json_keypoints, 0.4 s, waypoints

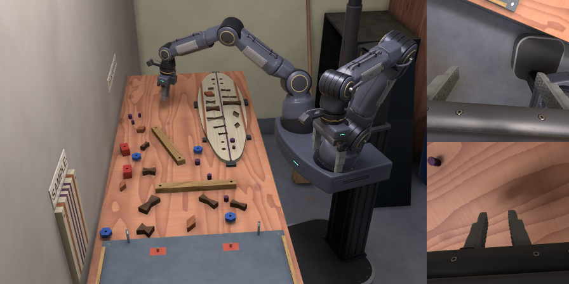R 538 -544 70, 12 -9 -99, -59 -81 0, 29. L 299 433 309, 0 0 -100, 0 -100 0, 110. Base. Camera 945 1376 1080, -26 -80 -54, -95 33 -2
{"right": {"points": [524.2, -533.3, 188.5, 552.9, -524.1, 69.8, 523.9, -563.5, 69.8]}, "left": {"points": [299.4, 433.5, 428.8, 299.2, 368.4, 308.9, 299.2, 498.4, 308.8]}, "base": [0.0, 0.0, 0.000]}

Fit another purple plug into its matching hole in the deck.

{"right": {"points": [639.9, -504.2, 172.8, 677.2, -496.5, 56.4, 653.7, -539.5, 56.3]}, "left": {"points": [299.5, 433.6, 428.6, 299.2, 368.5, 308.7, 299.2, 498.5, 308.6]}, "base": [-0.1, 0.1, 0.000]}
